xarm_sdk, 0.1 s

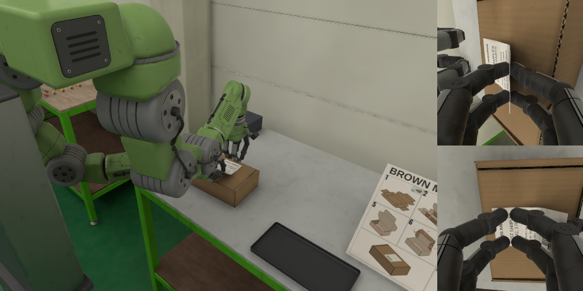R 584 -57 938, 6 0 -100, -100 1 -6, 1, tips 18 -10 146, 18 8 146, -18 9 146, -18 -8 146. L 513 -26 903, 77 -1 -64, -64 1 -77, 0, tips 18 4 147, 18 -7 147, -18 -6 146, -18 6 146. Base. Camera -230 -597 1614, 67 51 -54, 61 -79 0
right.set_servo_cartesian([583.6, -56.7, 937.9, -176.5, -0.2, -90.6])
right.set_gripper_position(10)
right.move_thumb(18.5, -9.5, 146.0)
right.move_index(18.4, 8.0, 145.7)
right.move_middle(-18.4, 8.7, 145.9)
right.move_ring(-18.4, -8.2, 146.2)
left.set_servo_cartesian([512.8, -25.6, 903.5, -129.8, 0.2, -90.6])
left.set_gripper_position(0)
left.move_thumb(18.4, 4.3, 146.5)
left.move_index(18.4, -6.7, 146.5)
left.move_middle(-18.4, -5.7, 146.4)
left.move_ring(-18.4, 5.7, 145.5)
base.move(0.0, 0.0, 0.0)

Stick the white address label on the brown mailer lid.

right.set_servo_cartesian([595.0, -32.6, 920.9, -179.6, 0.3, -90.6])
right.set_gripper_position(19)
right.move_thumb(18.5, -10.3, 145.7)
right.move_index(18.4, 9.6, 146.8)
right.move_middle(-18.4, 9.7, 146.0)
right.move_ring(-18.4, -9.2, 146.4)
left.set_servo_cartesian([512.7, -25.8, 903.5, -130.2, 0.3, -90.6])
left.move_thumb(18.4, -6.7, 141.1)
left.move_index(18.4, 12.2, 136.5)
left.move_middle(-18.4, 10.1, 138.4)
left.move_ring(-18.4, -6.6, 139.5)
base.move(0.1, 0.0, 0.0)
